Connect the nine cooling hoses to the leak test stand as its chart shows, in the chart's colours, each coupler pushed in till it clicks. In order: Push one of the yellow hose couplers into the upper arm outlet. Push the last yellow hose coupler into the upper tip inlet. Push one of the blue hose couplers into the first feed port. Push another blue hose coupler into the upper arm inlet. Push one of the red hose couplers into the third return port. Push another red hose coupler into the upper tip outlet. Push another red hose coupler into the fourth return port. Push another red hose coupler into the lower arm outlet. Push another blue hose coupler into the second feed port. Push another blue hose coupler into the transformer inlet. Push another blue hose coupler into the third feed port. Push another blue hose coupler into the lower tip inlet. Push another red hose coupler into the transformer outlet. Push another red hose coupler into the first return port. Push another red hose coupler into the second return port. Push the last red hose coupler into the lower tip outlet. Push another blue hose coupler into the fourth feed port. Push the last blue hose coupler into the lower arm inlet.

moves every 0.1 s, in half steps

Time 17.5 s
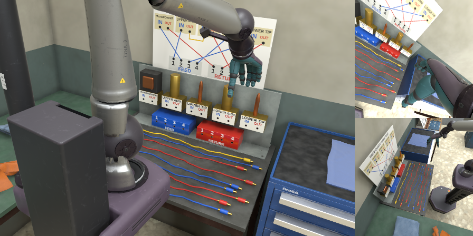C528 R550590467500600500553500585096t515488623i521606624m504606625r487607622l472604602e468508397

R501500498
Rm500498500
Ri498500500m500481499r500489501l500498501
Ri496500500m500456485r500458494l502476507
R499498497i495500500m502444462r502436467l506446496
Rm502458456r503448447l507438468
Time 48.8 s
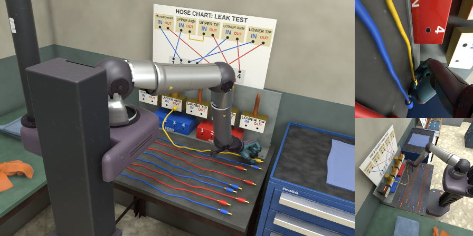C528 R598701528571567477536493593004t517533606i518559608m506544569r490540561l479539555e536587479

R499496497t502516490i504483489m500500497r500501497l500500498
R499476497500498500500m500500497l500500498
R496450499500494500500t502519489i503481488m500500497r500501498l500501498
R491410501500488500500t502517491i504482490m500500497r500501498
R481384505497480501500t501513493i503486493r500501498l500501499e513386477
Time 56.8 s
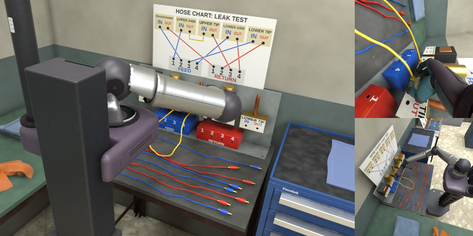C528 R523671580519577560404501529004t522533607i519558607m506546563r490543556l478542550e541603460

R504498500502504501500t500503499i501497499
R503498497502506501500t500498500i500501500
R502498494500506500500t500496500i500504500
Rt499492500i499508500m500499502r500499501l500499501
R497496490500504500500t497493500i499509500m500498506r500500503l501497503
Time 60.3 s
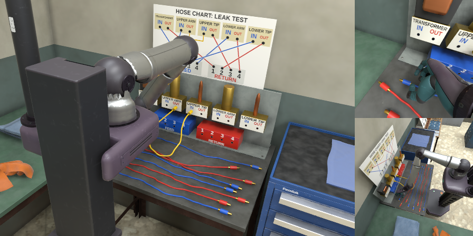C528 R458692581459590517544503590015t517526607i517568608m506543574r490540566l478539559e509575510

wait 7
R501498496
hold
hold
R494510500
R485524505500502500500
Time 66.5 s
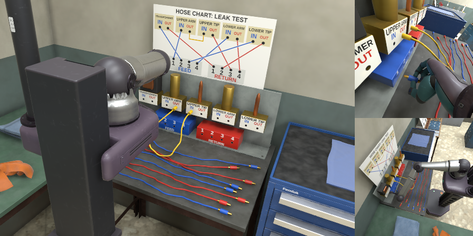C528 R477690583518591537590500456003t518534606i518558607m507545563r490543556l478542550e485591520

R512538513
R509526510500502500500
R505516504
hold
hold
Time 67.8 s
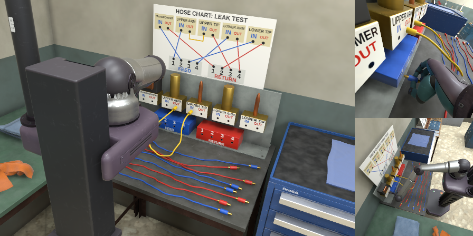C528 R479695587518592534589500454003t518534606i518558607m507545563r490543556l478542550e481597520

R503496508
R504496506
R504498506
R506498507
R504498506
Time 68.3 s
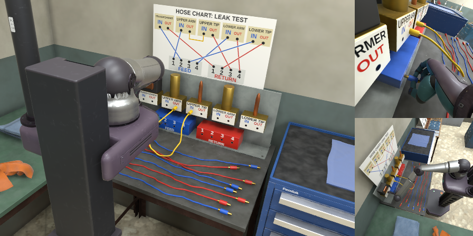C528 R479695588518593533588500453003t518534606i518558607m507545563r490543556l478542550e480597520

R504498506
R504496506
hold
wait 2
Rt503520488i505480487
R505496509505502498500t503522486i505478485
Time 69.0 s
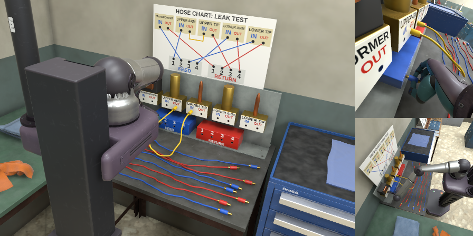C528 R480695589518593533588500453003t517534606i518558607m507545563r490543556l478542550e479598520

R509496516510502495500i505477484
R510496519514504493500
R508496518514504493500
R508494518514506493500
R510494519513506494500
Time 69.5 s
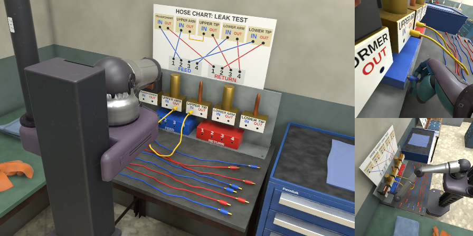C528 R480695591522590539587500451002t516535605i518559608m507545563r490543556l478542550e477599520

R510494519508504497500
R510492517503504499500
R511492515495502502500
R514492514492502503500
R514492514491500505500
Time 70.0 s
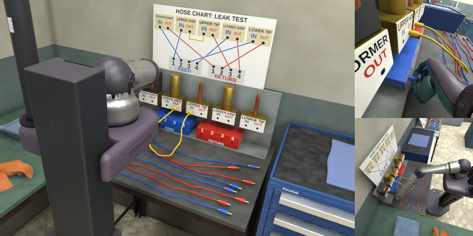C528 R481695592523589539586500448002t515535605i518559608m507545563r490543556l478542550e475600520

R512494513491500505500
R511494511491500505500
R510494513494500504500
R510494513495500502500
hold
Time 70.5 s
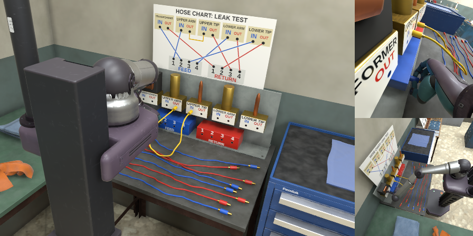C528 R481695592520592534585500448002t515535605i518559608m507545563r490543556l478542550e475601520

R510494513
hold
hold
hold
R503498499500498500500t503512494i503487493
R504494500500496500500t501500500i500499500
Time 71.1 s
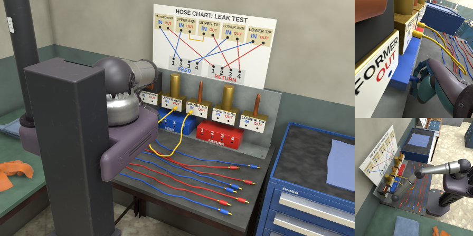C528 R481695592520592533586500448002t515535605i522559609m507545563r490543556l478542550e475601520

R504494495t499498500i498502500
R503494493500496500500t499495500i495504499
R500496489500496500500t500491501i497508499m500499503r500499502l500499501
R498494488500496500500t503491501m500499506r500496504l501498505
R496476488500496500500t503495501r500499505l500499504
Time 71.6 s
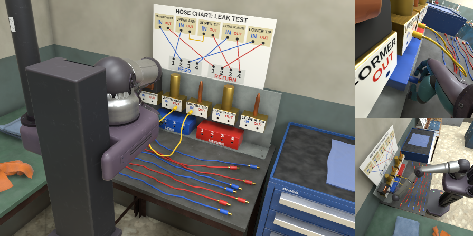C528 R481695591519592534587500451016t515525606i517568608m507544567r490541558l478540553e477599520

R495450485498496499500t503500500i500501500m500500506r500499503l501498504
R492412477498494499500m500500505r500501504l500499504
R491378468494492500500m500499505r500500504l501499504
R497352458492486499500
R510346448488482497500r500500502
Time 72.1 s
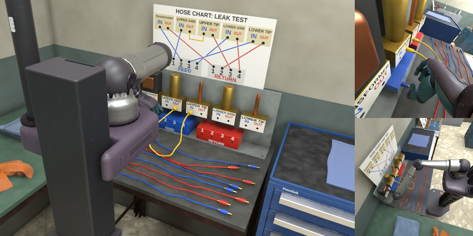C528 R479676587518593532590498456014t517526606i517568608m507543574r490541564l479539559e486584520

R551372432481470495500l500500501
R592412420473460492500r500499501
R630454411468452489500r500499501e614416435
R648482408464448488500r500499501e610432427
R655498406464446488500e604440421
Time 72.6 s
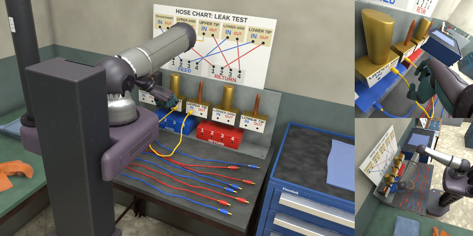C528 R499662571516597520598487484014t517527606i517568608m507543574r490540566l479539559e506564511

R657504407464446488500e595442417
R657506407464444488500e586442413
R657506407464444488500e575444413
R657508407464444488500e567446412
R657508407464446488500e558450413
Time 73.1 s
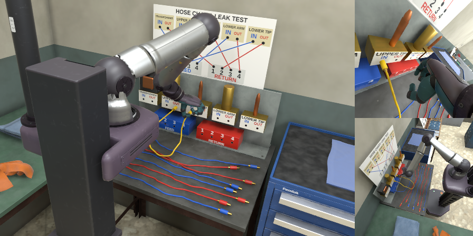C528 R529664553520598502595480524014t517527606i517568608m507543574r490540566l479539559e523553494

R657508407464446488500e552454413
R655508406464446488500e547460413
R655508406464444488500
R655508406464444488500
R655508406466444489500
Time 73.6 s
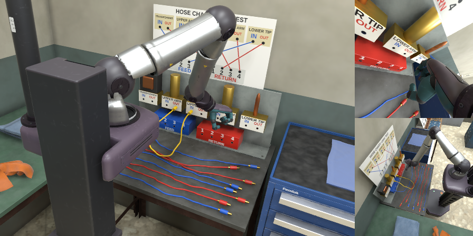C528 R556665537528595489580483558014t517527606i517568608m507543574r490540566l479539559e531545478

R653510406466446489500e530486428
R653512406466446489500e532498431
R648520408466446489500e535514434
R628552420470454488500e541550445
R601588435476462490500e547588458
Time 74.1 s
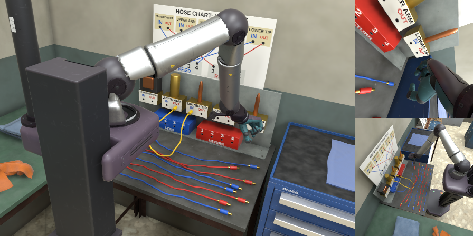C528 R588670518542589479551496586014t517527606i517568608m507543574r490540566l479539559e537545465

R564612458485476494500e543608474
R533614476e534610485
R511594489e522592494
R500570496e513572499
R498542499e506544500
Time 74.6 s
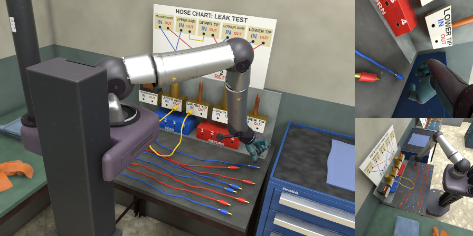C528 R594689514544587478544500590014t517527606i517568608m507543574r490540566l479539559e543563462

Re503522499
hold
hold
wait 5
R496500500
hold
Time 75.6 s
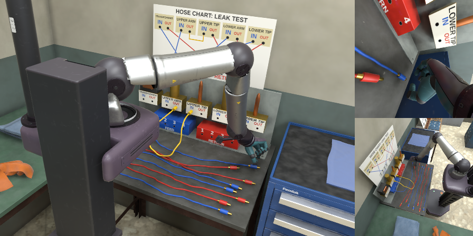C528 R594691514545587478544500590014t517527606i517568608m507543574r490540566l479539559e544566462

hold
R496498500
hold
hold
hold
R496502500498496495500
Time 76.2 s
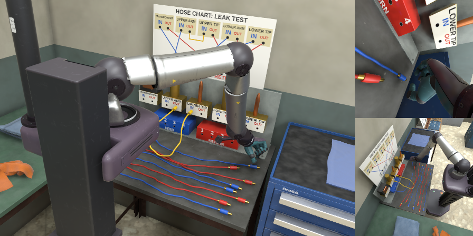C528 R594691514545587478544500590014t517527606i517568608m507543574r490540566l479539559e544566462

R493506502495492490500
R488514502494488483500
R488520504491484475500
R485526505490480470500
R485530505489478468500
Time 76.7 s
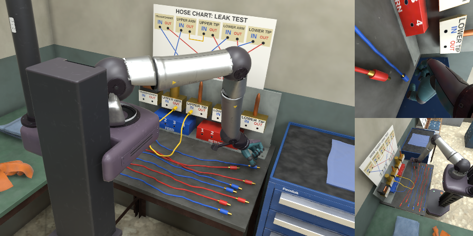C528 R593694515558579479535500594014t517527606i517568608m507543574r490540566l479539559e543570465

R485534505488480470500
R485534505491482473500
R488532502494486478500e494550515
R491530501495490485500e496542505
R496520500e497528501
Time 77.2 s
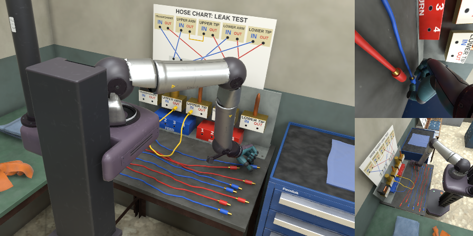C528 R591700516571568481526500597014t517527606i517568608m507543574r490540566l479539559e542579468

R498512499e499520504
hold
hold
hold
hold
Rt500505500i500495500
